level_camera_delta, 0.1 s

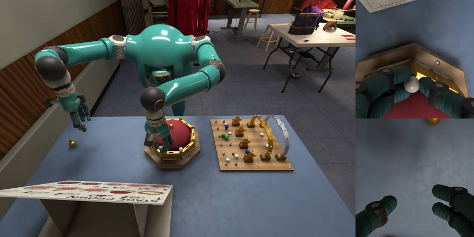R -382 451 447, -1 100 1, -27 -1 96, 40, tips 0 -29 146, 12 28 147, -12 28 147. L -78 513 370, -1 100 1, -94 -1 35, 7, tips 0 12 145, 12 -12 146, -12 -12 146. Base. Camera 1421, -1 70 72, 100 2 0

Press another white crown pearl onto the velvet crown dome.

R500500500500500500501t500500500i500500500m500500500 L500505499500500500493t500490496i500506498m500509497 B500500500
